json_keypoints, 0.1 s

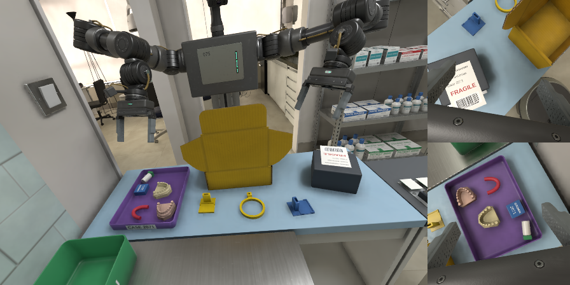R 604 -296 212, 49 -13 -86, -27 -96 -1, 110. L 578 275 225, 31 -44 -84, -82 -58 0, 110. Base. Camera 1136 13 464, -87 -10 -49, -3 99 -14
{"right": {"points": [545.5, -280.4, 315.5, 621.3, -233.1, 212.4, 586.7, -358.4, 211.3]}, "left": {"points": [540.2, 328.1, 325.6, 524.5, 237.3, 224.9, 630.7, 312.3, 224.6]}, "base": [0.0, 0.0, 0.000]}

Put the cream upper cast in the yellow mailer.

{"right": {"points": [546.7, -280.0, 314.4, 622.7, -234.6, 210.6, 586.6, -359.5, 210.9]}, "left": {"points": [540.0, 328.1, 326.0, 524.2, 237.3, 225.3, 630.5, 312.3, 225.0]}, "base": [0.1, 0.0, 0.000]}
